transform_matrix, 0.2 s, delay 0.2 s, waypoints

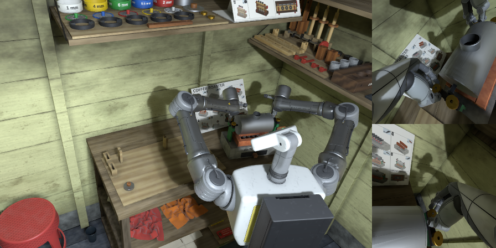R 773 -309 228, 0 0 -100, 88 -47 0, 21, tips 15 30 134, 26 66 135, 7 68 136, -11 46 60. L 738 -26 228, 0 0 -100, -93 37 0, 21, tips 15 -31 134, 27 -69 136, 6 -68 135, -11 -46 60. Base. Camera -679 480 1202, 81 -14 -58, -12 -99 7
right matrix: 0.470 0.883 -0.005 0.773 0.883 -0.470 -0.004 -0.309 -0.006 -0.002 -1.000 0.228; gripper: 0.021; thumb: 0.015 0.030 0.134; index: 0.026 0.066 0.135; middle: 0.007 0.068 0.136; ring: -0.011 0.046 0.060
left matrix: -0.370 -0.929 -0.002 0.738 -0.929 0.370 -0.003 -0.026 0.004 0.001 -1.000 0.228; gripper: 0.021; thumb: 0.015 -0.031 0.134; index: 0.027 -0.069 0.136; middle: 0.006 -0.068 0.135; ring: -0.011 -0.046 0.060
base: 0.000 0.000 0.000

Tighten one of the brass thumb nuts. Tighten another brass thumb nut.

right matrix: -0.287 0.958 -0.002 0.772 0.958 0.287 -0.001 -0.312 0.000 -0.002 -1.000 0.228; gripper: 0.027; thumb: 0.015 0.028 0.134; index: 0.026 0.070 0.135; middle: 0.007 0.071 0.135; ring: -0.011 0.045 0.061
left matrix: 0.439 -0.899 -0.003 0.738 -0.899 -0.439 0.001 -0.028 -0.002 0.002 -1.000 0.228; gripper: 0.029; thumb: 0.014 -0.027 0.134; index: 0.027 -0.073 0.136; middle: 0.006 -0.072 0.136; ring: -0.011 -0.045 0.062
